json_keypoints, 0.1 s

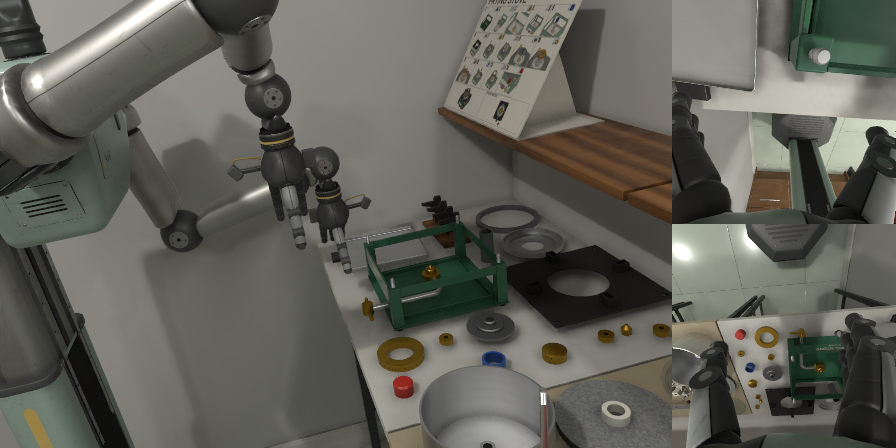R 409 -44 1084, 0 0 -100, 0 100 0, 126, tips 0 -75 145, 23 74 147, 0 74 147, -23 74 147. L 506 207 879, 1 0 -100, 0 -100 0, 126, tips 0 98 129, 23 -97 133, 0 -97 133, -23 -97 133. Base. Camera 384 -954 1448, 10 92 -38, 97 -17 -17
{"right": {"points": [409.4, -43.5, 1204.4, 409.0, -116.6, 1084.5, 409.1, 29.5, 1084.4], "thumb": [0.0, -75.3, 145.1], "index": [23.0, 73.6, 146.7], "middle": [0.0, 73.6, 146.7], "ring": [-23.0, 73.6, 146.7]}, "left": {"points": [504.7, 207.8, 999.1, 505.6, 134.2, 879.4, 505.6, 280.3, 878.8], "thumb": [0.0, 97.8, 129.0], "index": [23.0, -97.0, 133.1], "middle": [0.0, -97.0, 133.1], "ring": [-23.0, -97.0, 133.1]}, "base": [0.0, 0.0, 0.000]}

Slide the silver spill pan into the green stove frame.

{"right": {"points": [409.3, -43.5, 1204.4, 409.0, -116.6, 1084.4, 409.1, 29.5, 1084.3]}, "left": {"points": [504.6, 207.8, 998.9, 505.5, 134.3, 879.2, 505.5, 280.4, 878.7], "thumb": [0.0, 102.6, 124.3], "index": [23.0, -102.5, 128.1], "middle": [0.0, -102.5, 128.1], "ring": [-23.0, -102.5, 128.1]}, "base": [0.0, 0.1, 0.000]}
